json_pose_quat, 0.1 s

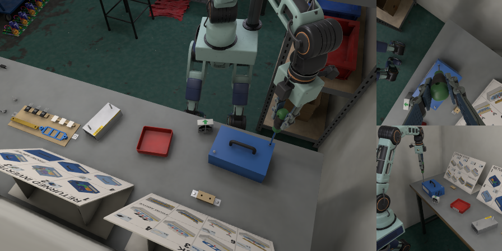R 526 225 245, 1 1 -100, 80 60 1, 30. Base. Camera 976 63 875, -52 -14 -84, -18 98 -5
{"arm": {"position": [0.526, 0.225, 0.245], "rotation": [0.002, 0.447, 0.895, 0.004], "gripper": 0.030}, "base": [0.000, 0.000, 0.000]}

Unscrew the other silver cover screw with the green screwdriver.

{"arm": {"position": [0.527, 0.226, 0.242], "rotation": [0.001, 0.205, 0.979, 0.004], "gripper": 0.000}}
